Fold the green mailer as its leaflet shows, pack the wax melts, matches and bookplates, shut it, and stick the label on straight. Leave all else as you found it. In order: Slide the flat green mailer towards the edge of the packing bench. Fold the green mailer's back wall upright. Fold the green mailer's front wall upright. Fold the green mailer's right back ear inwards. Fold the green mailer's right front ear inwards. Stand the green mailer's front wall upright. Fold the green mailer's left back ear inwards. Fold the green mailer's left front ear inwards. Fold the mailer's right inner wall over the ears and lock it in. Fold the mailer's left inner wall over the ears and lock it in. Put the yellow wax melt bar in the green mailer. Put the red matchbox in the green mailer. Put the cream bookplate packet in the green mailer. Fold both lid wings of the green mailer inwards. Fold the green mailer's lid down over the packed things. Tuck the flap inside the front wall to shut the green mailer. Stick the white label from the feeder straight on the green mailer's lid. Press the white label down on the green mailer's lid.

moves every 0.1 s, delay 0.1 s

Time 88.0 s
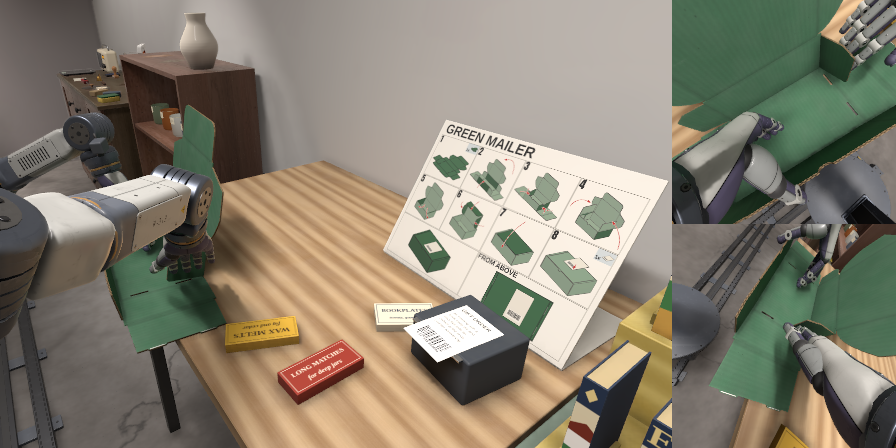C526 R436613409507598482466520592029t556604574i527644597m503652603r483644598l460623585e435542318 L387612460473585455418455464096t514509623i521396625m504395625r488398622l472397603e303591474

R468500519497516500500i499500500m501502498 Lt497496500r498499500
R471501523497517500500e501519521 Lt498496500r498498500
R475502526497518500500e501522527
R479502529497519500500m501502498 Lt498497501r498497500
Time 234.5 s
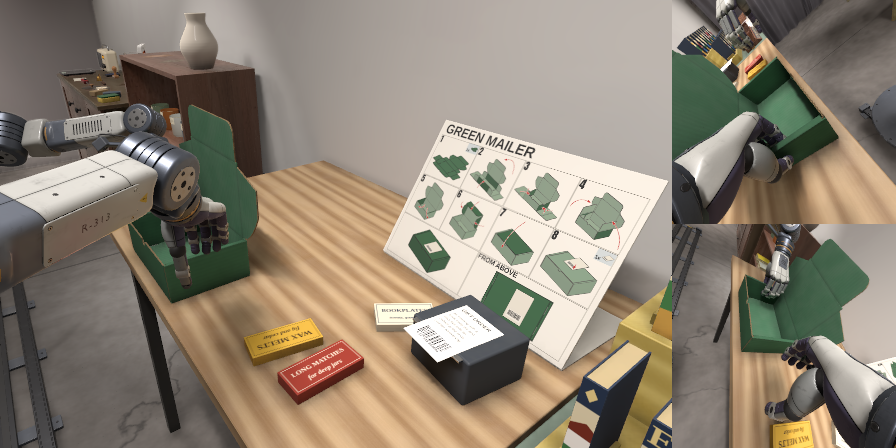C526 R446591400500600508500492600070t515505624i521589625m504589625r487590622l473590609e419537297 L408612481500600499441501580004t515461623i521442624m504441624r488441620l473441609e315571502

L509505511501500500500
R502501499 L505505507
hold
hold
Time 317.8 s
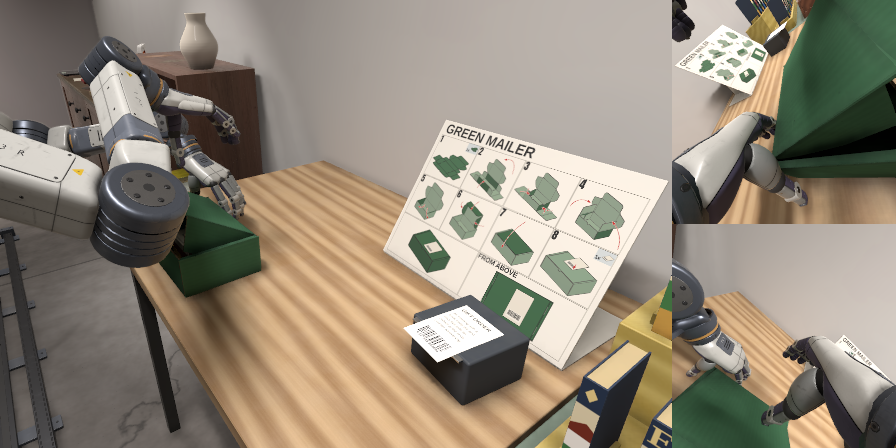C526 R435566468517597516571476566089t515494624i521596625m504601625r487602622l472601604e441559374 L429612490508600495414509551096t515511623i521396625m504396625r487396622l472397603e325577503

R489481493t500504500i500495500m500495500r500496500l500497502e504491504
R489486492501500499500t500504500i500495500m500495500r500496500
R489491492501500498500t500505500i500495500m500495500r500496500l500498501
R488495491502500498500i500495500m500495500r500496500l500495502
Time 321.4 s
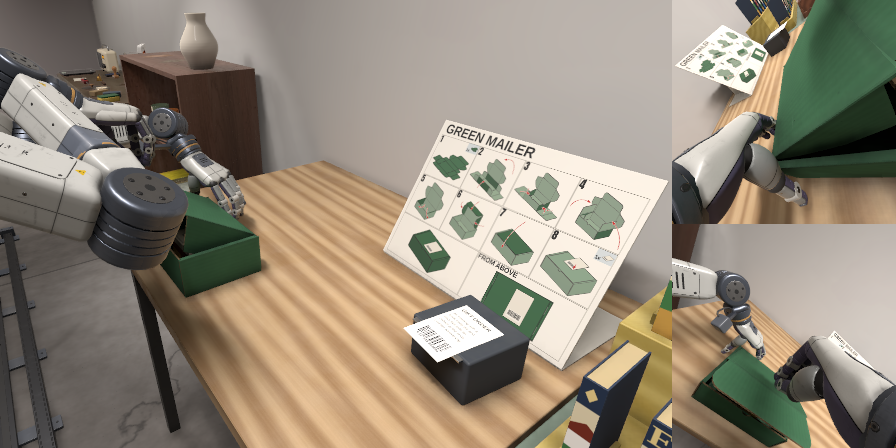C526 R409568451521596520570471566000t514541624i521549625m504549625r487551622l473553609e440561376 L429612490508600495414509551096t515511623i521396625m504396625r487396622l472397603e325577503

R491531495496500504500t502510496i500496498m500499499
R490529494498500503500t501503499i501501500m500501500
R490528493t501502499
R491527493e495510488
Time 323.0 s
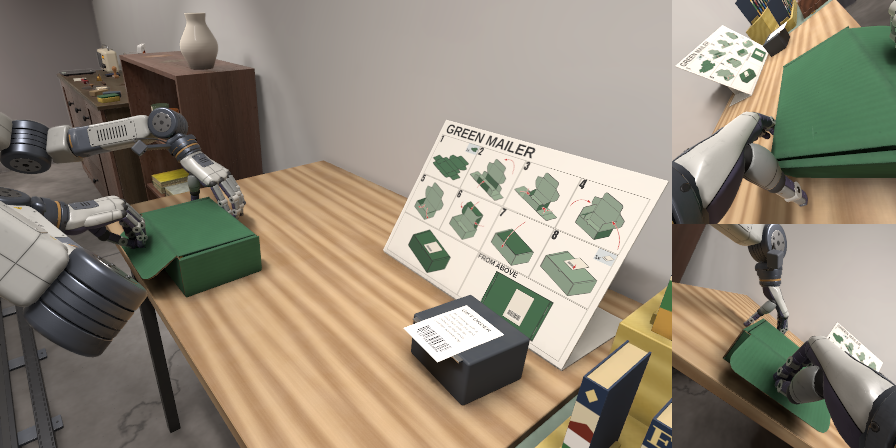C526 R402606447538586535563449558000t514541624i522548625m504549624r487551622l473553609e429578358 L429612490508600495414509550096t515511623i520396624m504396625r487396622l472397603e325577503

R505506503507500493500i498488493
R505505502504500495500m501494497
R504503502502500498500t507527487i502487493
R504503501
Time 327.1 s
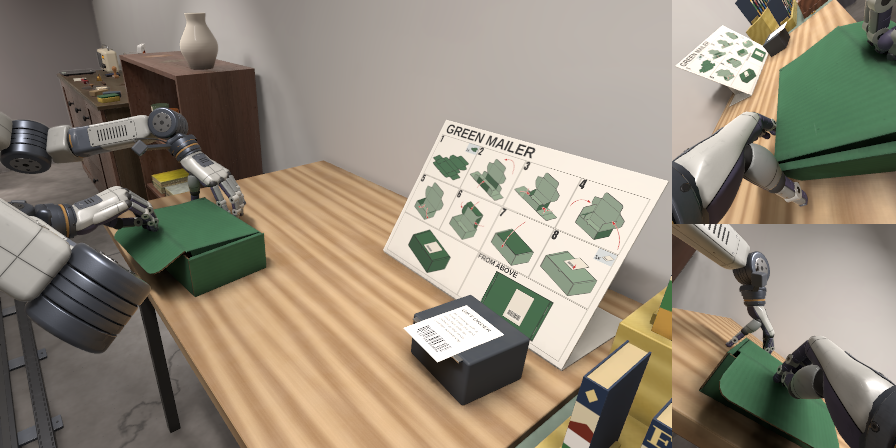C526 R407599450549573548552432551000t514558617i522545623m504548624r488551622l473553609e431576357 L429612490508600495414509551096t515511623i521398625m504396625r487396622l472397603e325577503

Rt499486507i500505500m500502501 Li500497499
R501501500 Li500495498
Rt498486505i501503501
Ri501503502m500500501 Li501495498
Ri502502503
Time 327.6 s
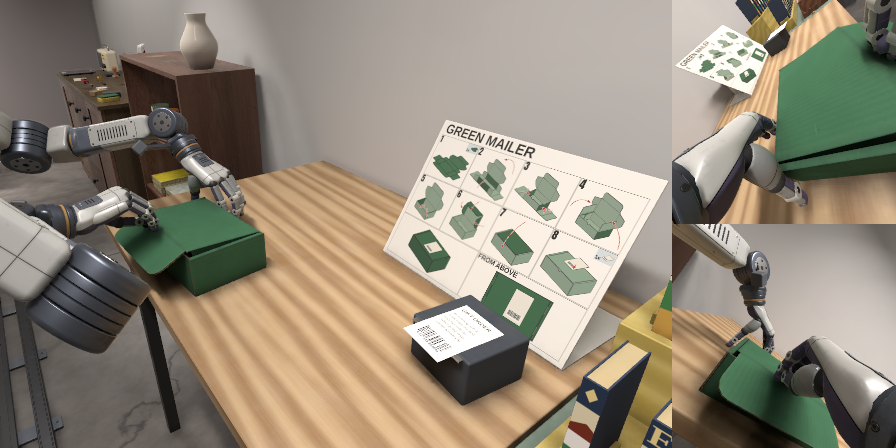C526 R407599450549573548552432551000t514558619i523548622m504549625r488551622l473553609e431576357 L429612490508600495414509550096t515511623i521398625m504396625r487396622l472397603e326576503

Rt497486505 Li501495498
R500499500t497486504 Li501495498
R501491501497500503500t496486504i502503501m499502501 Li500494498
R501482501494501507500t496485504m499503501r500501500l500501500 L500500500
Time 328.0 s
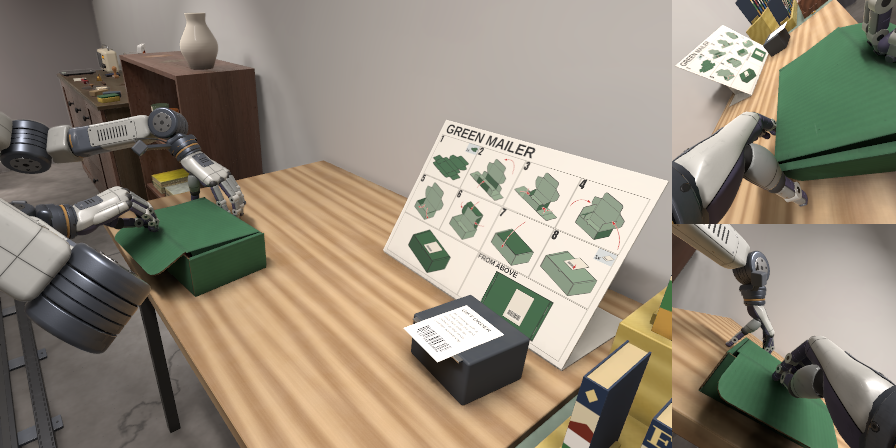C526 R408599450549573548552432551000t515555619i524548624m504548625r488551622l473553609e431576357 L429612490508600495414509550096t515511623i521397625m504396625r487396622l472397603e325576503

R502475503492501509500t495473507i504514504m498513504r499513503l497512502e510489511 Li500495498
R503474504491500509500t493456508i505537505m498539505r498536504l496530502 Li500501500
R505472505490499510500t493441504i502551501m498555502r499549501l498542497 Li500503501
R506472504489499511500t499453497i499543496m500544497r501538498l501535493
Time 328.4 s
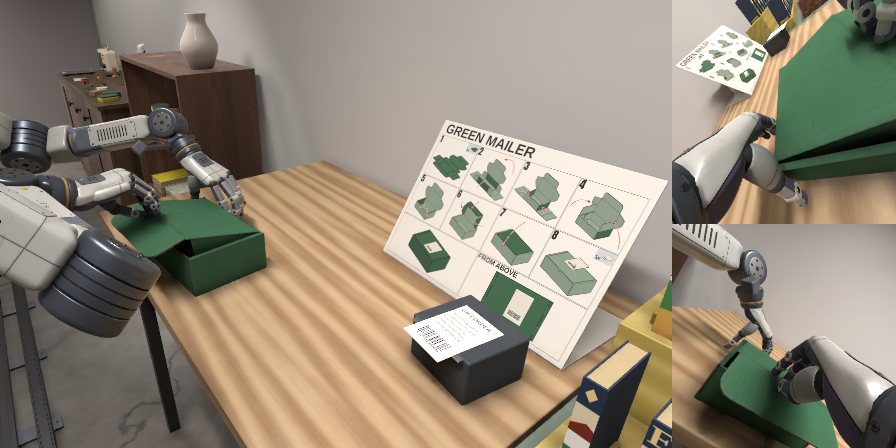C526 R408591451541582540559443557013t511533625i528562628m501562629r486565625l470565612e434572360 L429612490508600495414509551096t515511623i521394624m504396625r487396622l472397603e325577503

R507472504489499512500t504470495i497526495m502524496l503521492
R506474503488499512500t505487497i497511497m503509497r501510497l503510495e511482517
R505477503489499511500t504496499i496504499l501507496e510482516
R504481502491500509500t502500500m501501499
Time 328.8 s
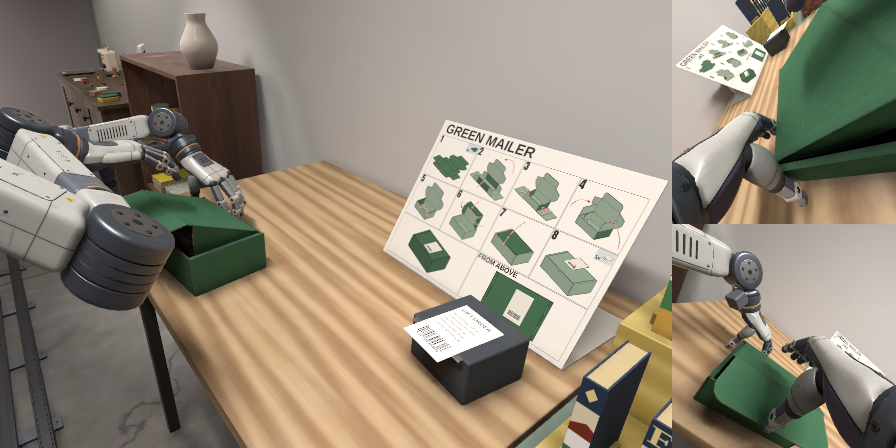C526 R410580452526593526566463565096t511487622i526606624m503606627r487603623l472600605e438566366 L429612490508600495414509551096t515511623i521398625m504396625r487396622l472397603e326577503

R503486501493500507500i497500500
R502492500495500505500t501501500
hold
R500499500
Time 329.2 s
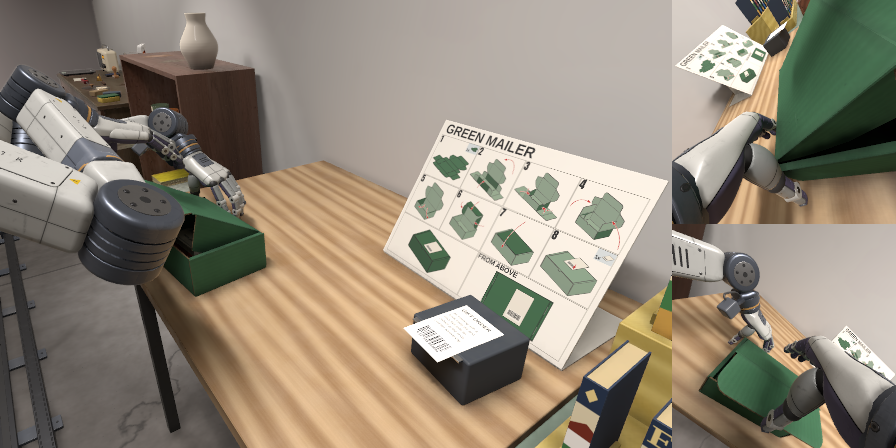C526 R411575452516597516569477568096t513487622i523607624m504607626r487607622l472603603e440562370 L429612490508600495414509551096t515511623i521398625m504396625r487396622l472397603e325577503

Ri499499500
R500500500t501500500
hold
hold
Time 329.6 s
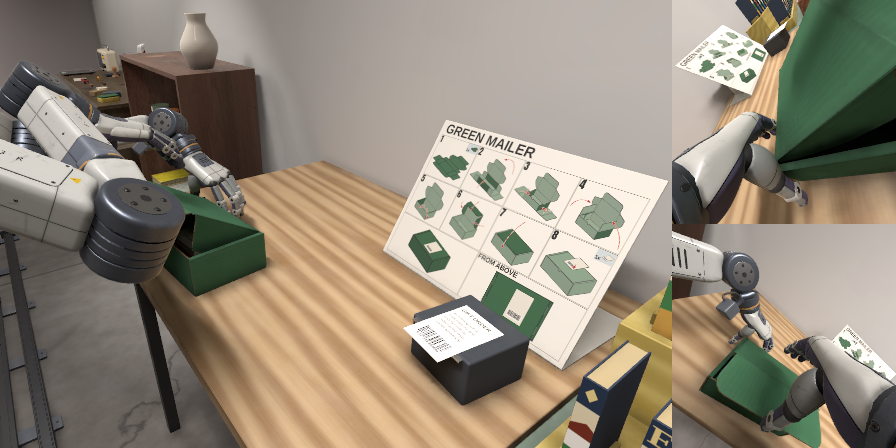C526 R411574452516597516569477568096t514488622i522605624m504607626r487607622l472603603e440562371 L429612490508600495414509551096t515511623i521398625m504396625r487396622l472397603e325577503

hold
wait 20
R498507498499500501500
R497514496498501502500
R497518496498501502500
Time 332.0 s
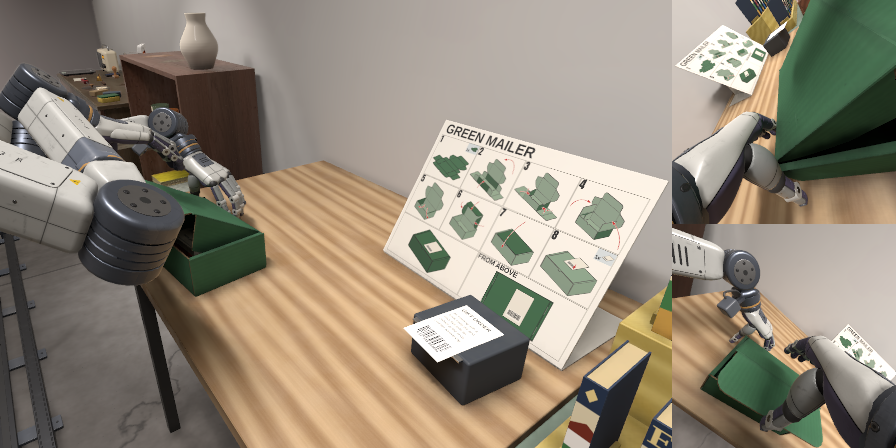C526 R411576452515598515570479569096t515488622i521606624m504607626r487607622l472603603e440562370 L429612490508600495414509551096t515511623i521398625m504396625r487396622l472397603e325577503

R499518498498501502500
R500518500498501502500
R501516501498501502500
R503512503
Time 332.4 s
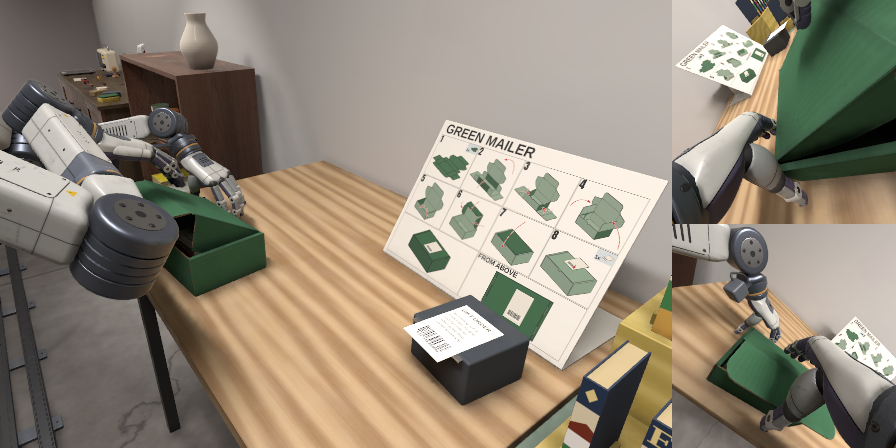C526 R410583451513598512571483568096t515488622i521606624m504607626r487607622l472603603e438566368 L429612490508600495414509551096t515511623i521398625m504396625r487396622l472397603e325577503

R505507504499500501500
R507504506
R507503506
R507504507e503497499
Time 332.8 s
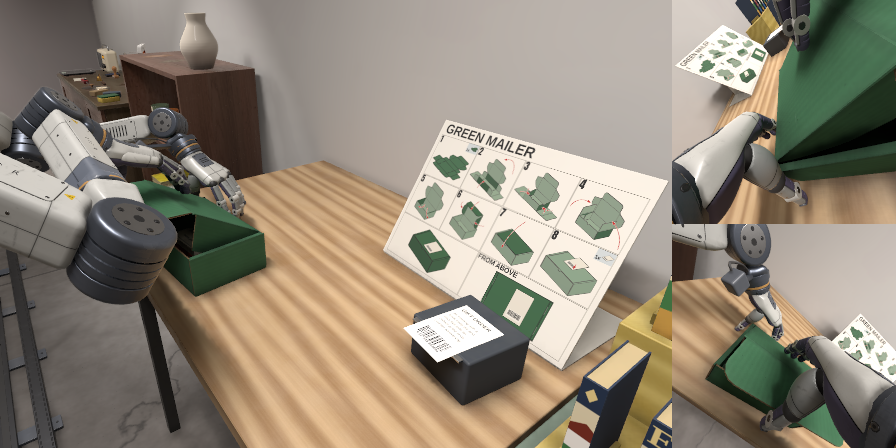C526 R412586453511599511572484568096t515487622i521606624m504607626r487607622l472603603e438567367 L429612490508600495414509550096t515511623i521398625m504396625r487396622l472397603e325577503

R508506507501500499500t500501501
R508507507
R508508507502500499500 Li501497499
R508508507502500498500t501506502 Li502497499
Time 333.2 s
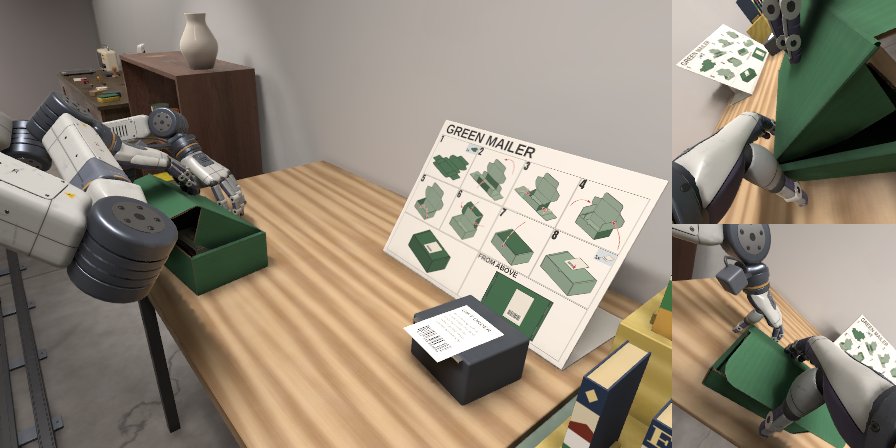C526 R415588455512599512571483568096t514482621i521606624m504607626r487607622l472603603e438566367 L429612491508600495414509550096t515511623i519397625m504396625r487396622l472397603e326577503

R509510507502500498500t501509503m501500500 Li503497499
R509511508501500498500t502511504
R510512508501500498500t502512504 Li504498499
R510512508501500498500t502513504
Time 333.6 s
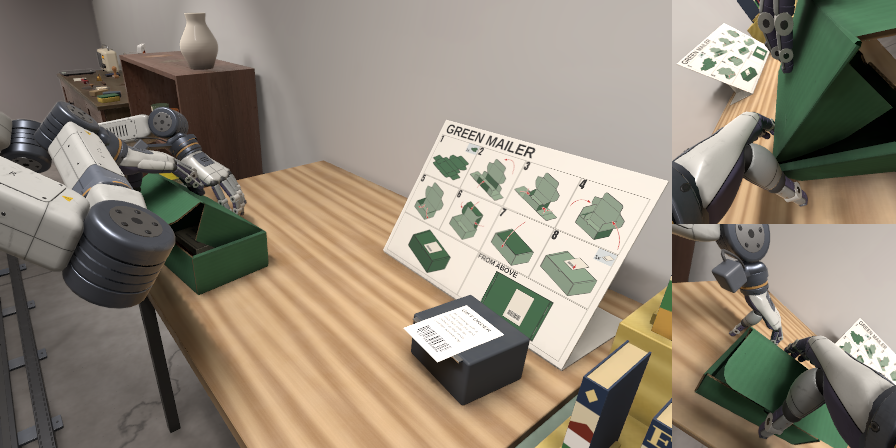C526 R417590458516597516570478568096t515482621i521607624m504607625r487607622l472603603e438567365 L429612491507600495413509549096t515511623i518396625m504396625r487396622l472397603e326576503

R510512508501501499500t502513504 Li505498499
R510511508501501499500t501511503 Li506498499
R510510508502500498500t501510503i499498501
R510507508503500497500i499496501m500498501 Li505497499
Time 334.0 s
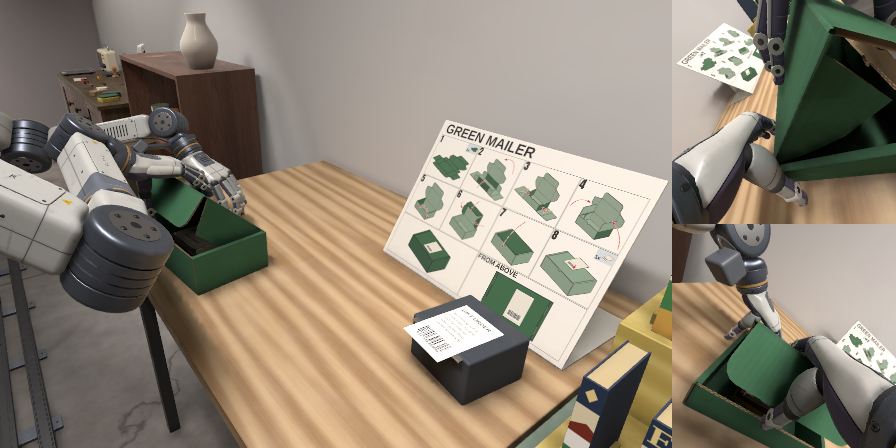C526 R421593461520596519569473567096t515490623i521607623m505607625r487607622l472603603e438568364 L429612491507600495413509549096t515511623i521397625m504396625r487396622l472397603e326576503

R509503508503500497500i499496501
R508500507504501496500t501504501i500499500
R508499507504501496500t501503500i501502500m499500500e501498501 Li502496498
R506499506503500497500t501502500i501503500 Li501496498
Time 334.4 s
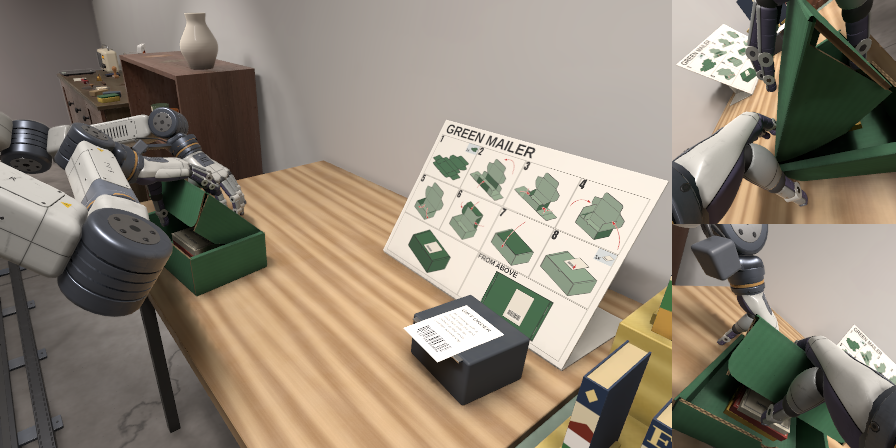C526 R424594464525594524568466565096t515492624i520604624m504606626r487607622l472603603e437568364 L429612491508600495414509550096t515511623i523397625m504396625r487396622l472397603e326577503

R506499505502500498500
Rt501504501 Li501496498
Rt501503501
Rt501504500 Li502495498
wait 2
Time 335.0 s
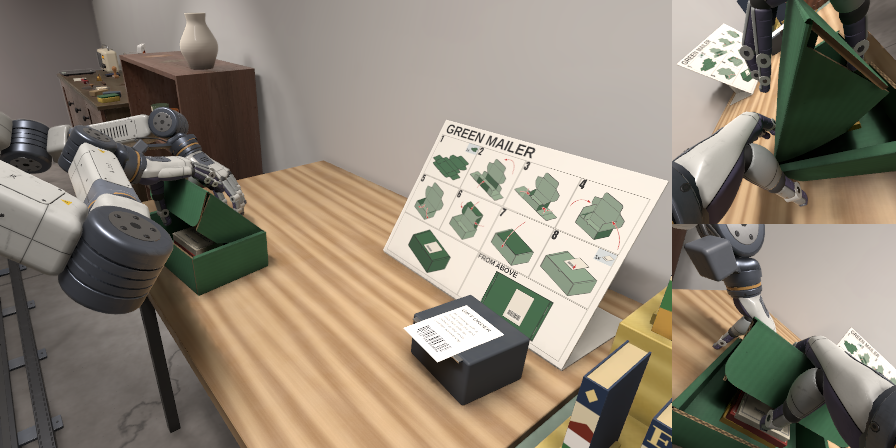C526 R426594465527593526567463564096t516489623i521604625m504606626r487607622l472603603e438568364 L429612491507600495414509550096t515511623i521397625m504396625r487396622l472397603e326576503

Rt500503501
hold
hold
Li502495497
Li502494497
Li502494497
hold
Li503494497
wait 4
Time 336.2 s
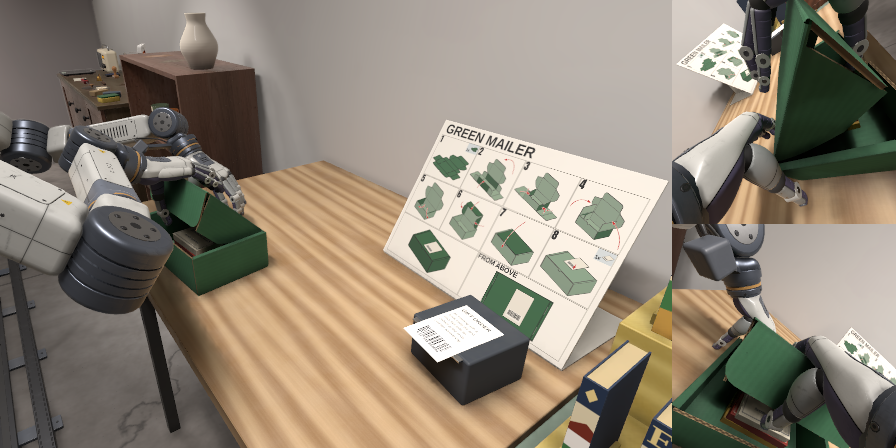C526 R426594465527593526567463564096t516489623i521604625m504606626r487607622l472603603e438568364 L429612491507600495414509550096t515511623i521394624m504396625r487396622l472397603e326576503

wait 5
Li503496498
Li503496498
Li503496498
Li503496498
Li503496498
Li503496498
Li503496498
Rt502503501 Li503496498
Li503496498
Li503496498
Li503496498
Rt501504501
hold
hold
R495501496499500501500
R489501490497499503500
R485502487496499504500
R485501486496499504500
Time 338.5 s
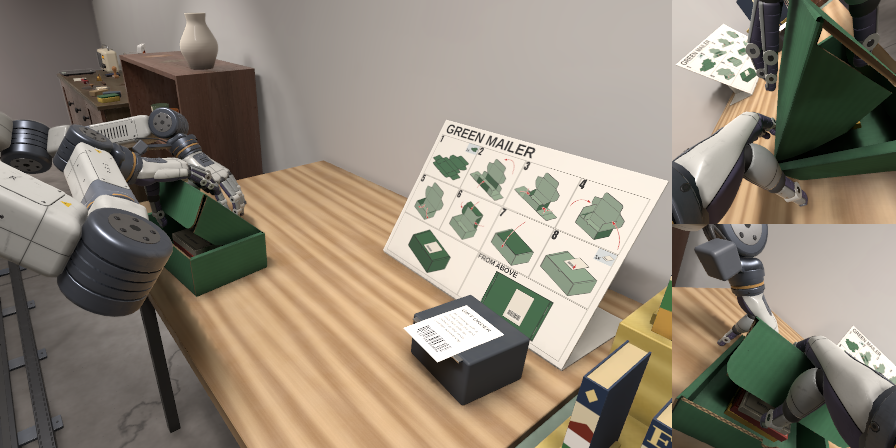C526 R423594462524594524567466566096t516491623i521604625m504606626r487607622l472603603e437568363 L429612491507600495414509550096t515511623i523394624m504396625r487396622l472397603e326577503

R484500486496500504500
R485500486496500504500e501500499 Li500496498
R484498487496500504500 Li498500500
R486495487496499503500m501499500 Li498501500
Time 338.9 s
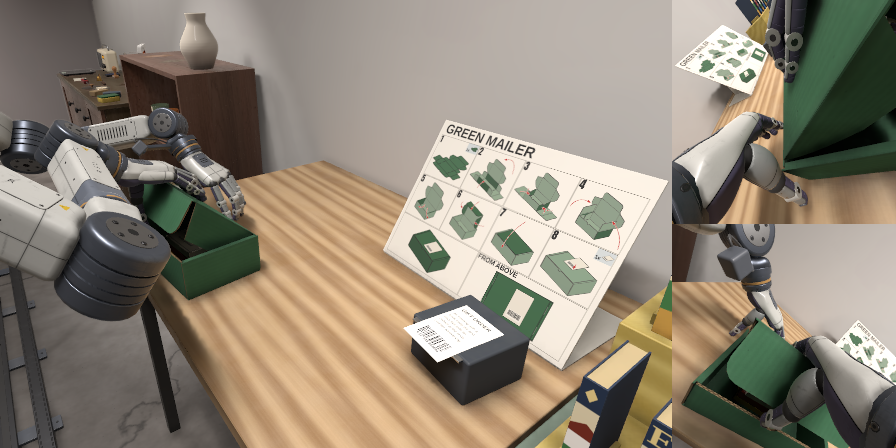C526 R417594457519596519569473568096t516491623i521607624m504608625r487607622l472603603e437569362 L429612490508600495414509551096t515511623i523394624m504396625r487396622l472397603e325577503

R490486491497500503500i499498501m501498500
R495477495498500502500t500502501 Li499500500
R499469500m500498500
R502467503499500501500t499502500e508485514
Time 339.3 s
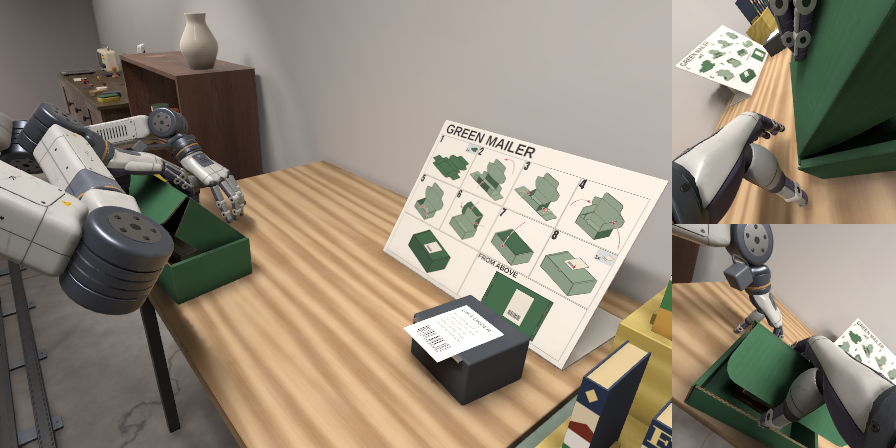C526 R413588453516597516569478569096t516491623i521606624m504606625r487607622l472603603e438568364 L429612490508600495414509551096t515511623i521398625m504396625r487396622l472397603e326577503

R507471507t499501500m499500500
R513477512
R518484517
R519488519501500499500t500501500
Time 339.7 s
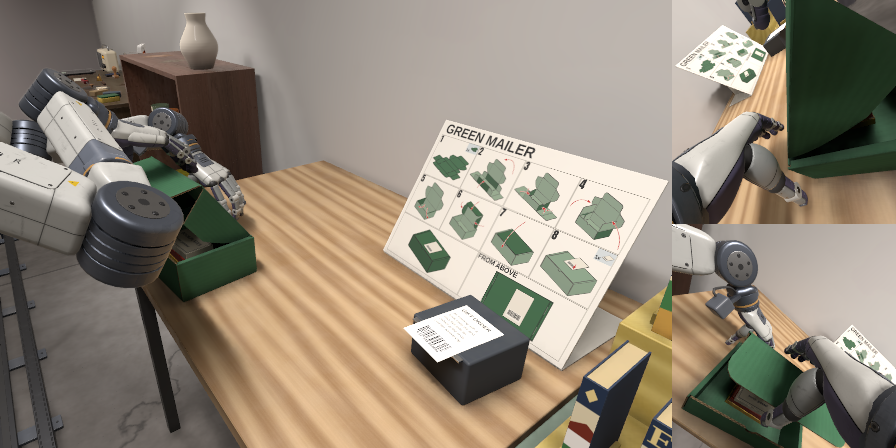C526 R417577457515598515569479569096t516492623i521605624m504606625r487607622l472603603e440562369 L429612490508600495414509551096t515511623i521396625m504396625r487396622l472397603e325577503

R515495515
R508503508501500499500t500498500
R502510502501500499500t500498500
R498515498501500499500
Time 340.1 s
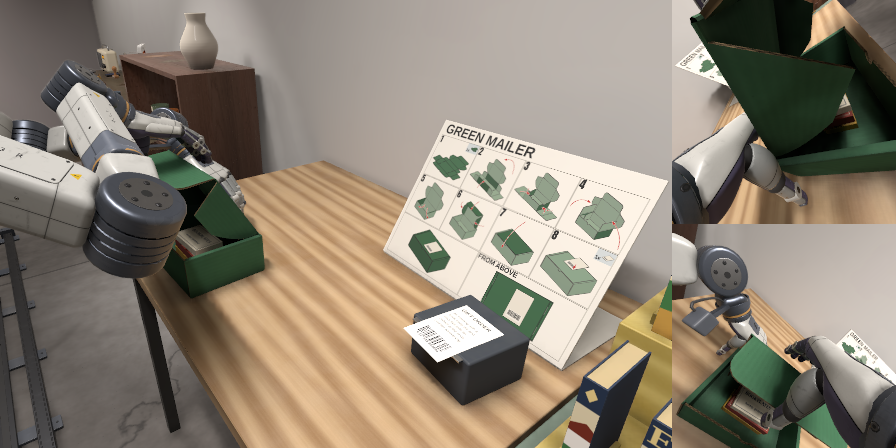C526 R421576462516597516569477569096t515490623i521605624m504606625r487607622l472603603e441560371 L429612490508600495414509550096t515511623i521396625m504396625r487396622l472397603e325577503

R497516497501500499500t500502500
R497516498501500499500t500503500
R499514499501500499500e499504494
R501512501502500498500t500503501 Li501500500
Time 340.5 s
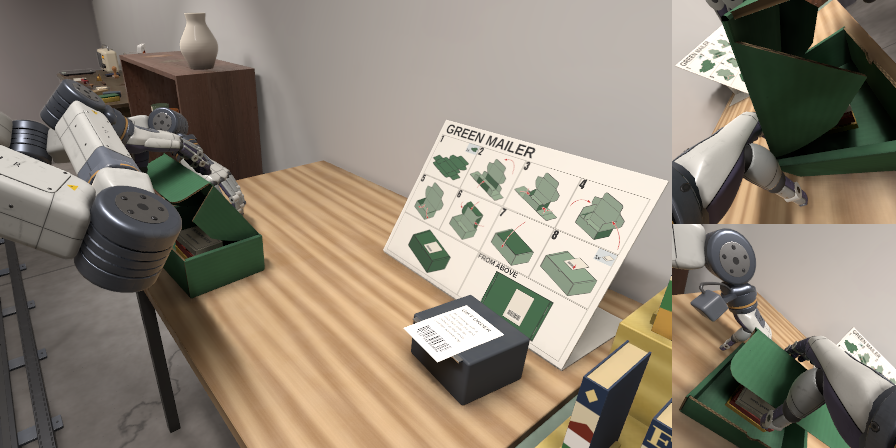C526 R421582461517597517569475568096t515491623i521605624m504606625r487607622l472603603e440564368 L429612490508600495414509550096t515511623i521396625m504396625r487396622l472397603e326577503

R503510503502500498500
R505508504502500498500
R506505505503500497500 Li501500500
R507504506504500496500
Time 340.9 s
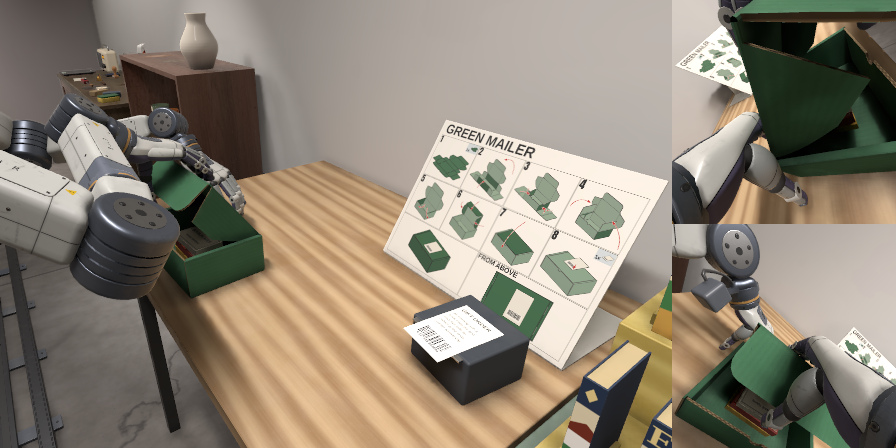C526 R422585462520596520568472568096t515491623i521605624m504606625r487607622l472603603e439565367 L429612490508600495414509550096t515511623i521397625m504396625r487396622l472397603e326577503

R506503506504500496500t501502500
R505504504504500496500
R502506502503500497500 Li501498499
R500510499502500498500
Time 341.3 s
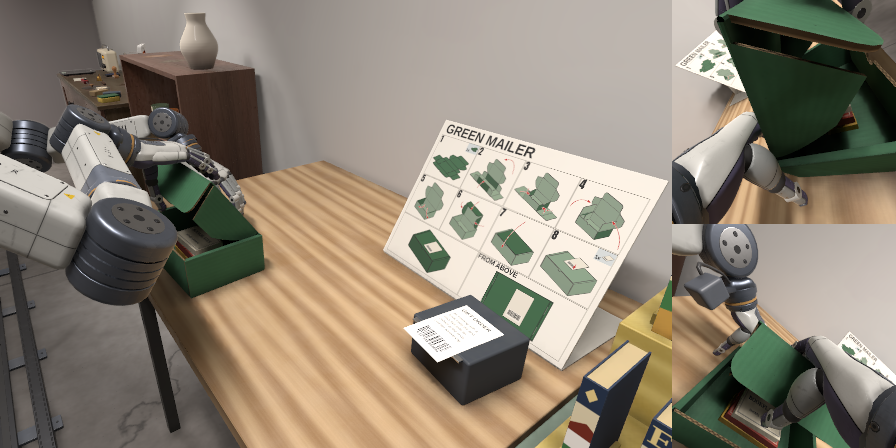C526 R424587464525593525566464566096t516492623i521605624m504606625r487607622l472603603e439566365 L429612490508600495414509550096t515511623i521397625m504396625r487396622l472397603e326577503

R498511498
R497512498 Li501497499
R497511498 Li501496499
R497510498
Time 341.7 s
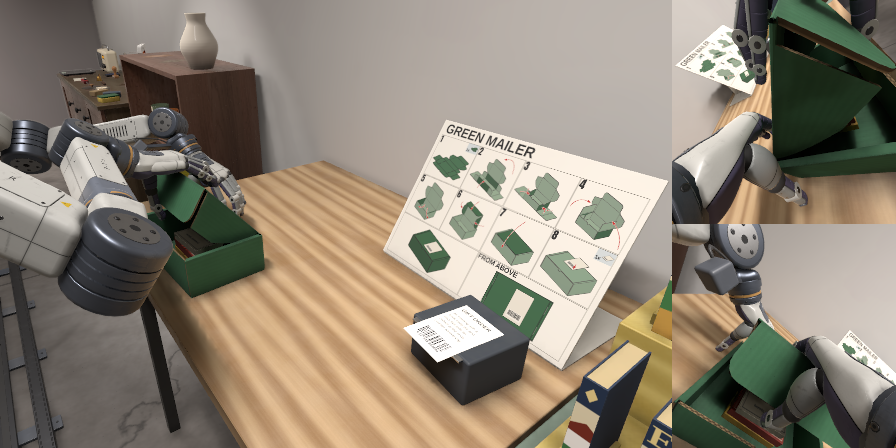C526 R423591463526593526566463566096t516491623i521605624m504606625r487607622l472603603e437568363 L429612490508600495414509550096t515511623i521398625m504396625r487396622l472397603e326577503

R498507498 Li501496498
R499505499501500500500
Li501498499
R500501500 Li501499500
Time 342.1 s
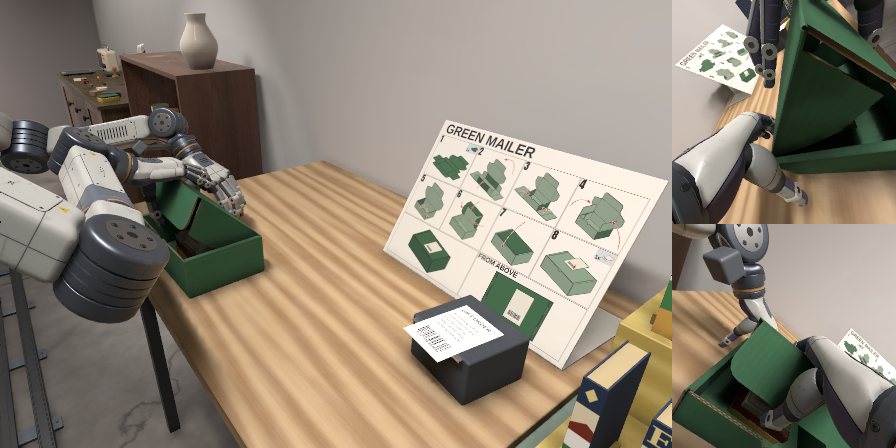C526 R423594463526593527566463565096t516492623i521605624m504606625r487607622l472603603e436570362 L429612491507600495414509550096t515511623i521395624m504396625r487396622l472397603e325577503

hold
Li501501501
Rt500502501
Li501502501
hold
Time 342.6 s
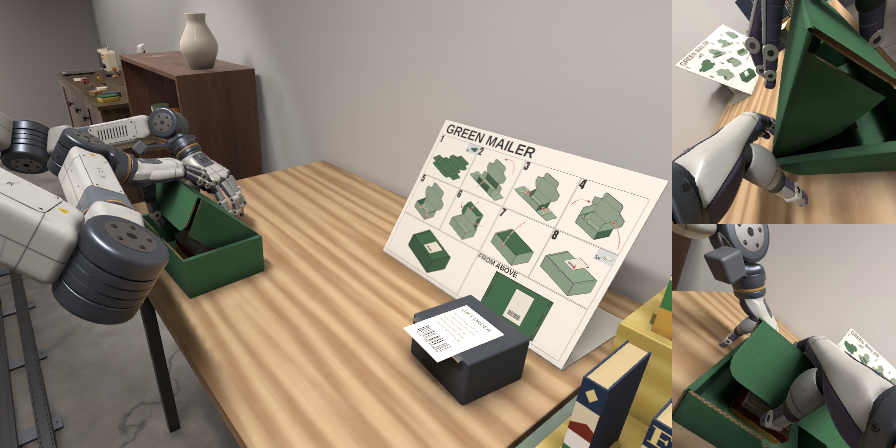C526 R422594463526593527566462565096t516491623i521605624m504606625r487607622l472603603e436570362 L429612490507600495414509550096t515511623i521394624m504396625r487396622l472397603e326577503

Rt499502501 Li501502501
hold
hold
Rt500502500 Li501502500
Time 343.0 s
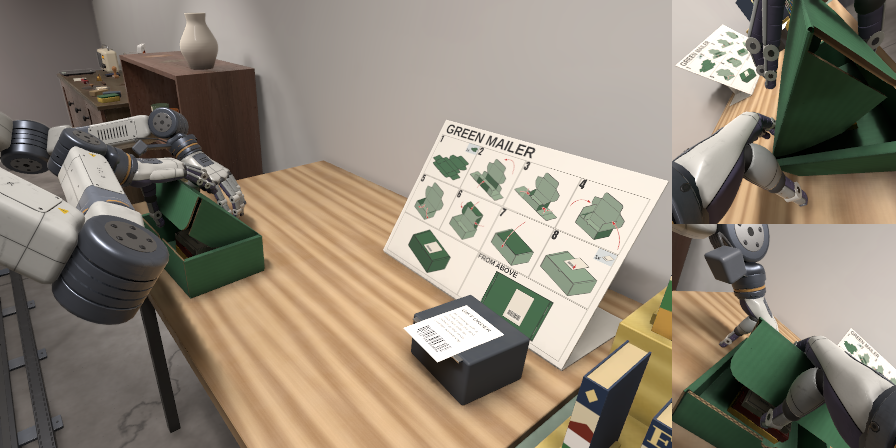C526 R422594463526593527566462565096t515491623i521605624m504606625r487607622l472603603e436570362 L429612490507600495414509550096t515511623i521395625m504396625r487396622l472397603e326577503

Rt500501500
hold
Rt500501500 Li500500501
Rt501502500 Li500501501
